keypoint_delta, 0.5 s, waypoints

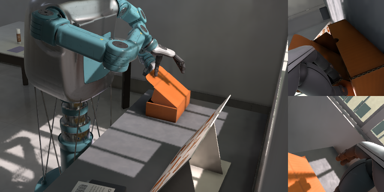R 138 575 1492, 21 98 1, 98 -21 4, 96, tips 15 -12 123, 21 105 124, 4 106 125. L 154 673 1588, 85 39 -36, 34 11 93, 0, tips 15 -30 124, 20 -43 123, 4 -44 123. Base. Camera 763, 2 42 91, 100 -5 0

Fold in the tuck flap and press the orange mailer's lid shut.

R500500500t500500500i500500500m500500500 L500500499503502509497500493t500506499i500493500m500493500 B500501500
